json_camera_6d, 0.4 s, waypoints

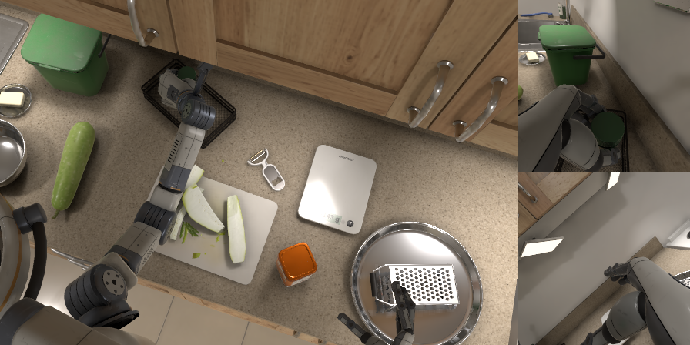R 210 245 947, -46 -78 43, 87 -48 8, 96, tips 15 -12 123, 21 106 124, 4 106 125, -13 107 122, -28 104 102. L -187 -244 1301, 21 -35 91, 94 34 -8, 40, tips 15 -16 124, 21 -68 125, 4 -74 125, -13 -68 122, -27 -67 109. Camera 1281, 4 -35 -93
{"right": {"position": [0.210, 0.245, 0.947], "rotation": [-0.141, -0.411, -0.900, 0.875, -0.478, 0.082], "gripper": 0.096, "thumb": [0.015, -0.012, 0.123], "index": [0.021, 0.106, 0.124], "middle": [0.004, 0.106, 0.125], "ring": [-0.013, 0.107, 0.122], "little": [-0.028, 0.104, 0.102]}, "left": {"position": [-0.187, -0.244, 1.301], "rotation": [0.280, -0.875, -0.395, 0.937, 0.338, -0.084], "gripper": 0.040, "thumb": [0.015, -0.016, 0.124], "index": [0.021, -0.068, 0.125], "middle": [0.004, -0.074, 0.125], "ring": [-0.013, -0.068, 0.122], "little": [-0.027, -0.067, 0.109]}}

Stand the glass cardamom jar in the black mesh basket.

{"right": {"position": [0.210, 0.246, 0.947], "rotation": [-0.140, -0.411, -0.901, 0.875, -0.478, 0.082], "gripper": 0.096, "thumb": [0.015, -0.012, 0.123], "index": [0.021, 0.106, 0.124], "middle": [0.004, 0.106, 0.125], "ring": [-0.013, 0.107, 0.122], "little": [-0.028, 0.104, 0.102]}, "left": {"position": [-0.186, -0.241, 1.321], "rotation": [0.281, -0.874, -0.396, 0.938, 0.338, -0.081], "gripper": 0.026, "thumb": [0.015, -0.038, 0.119], "index": [0.020, -0.056, 0.122], "middle": [0.004, -0.068, 0.124], "ring": [-0.012, -0.064, 0.121], "little": [-0.027, -0.067, 0.109]}}
